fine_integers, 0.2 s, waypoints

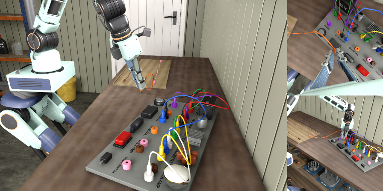R 518 -262 160, 28 23 -93, 60 -80 -2, 10. Base. Camera 600 -1015 446, -8 91 -40, 100 9 0
51771,-26168,15961,-28119,-9420,-5134,1040,0,0,0

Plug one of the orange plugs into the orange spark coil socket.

54244,-31161,16661,-27984,-7660,-7309,36,2,-4,0
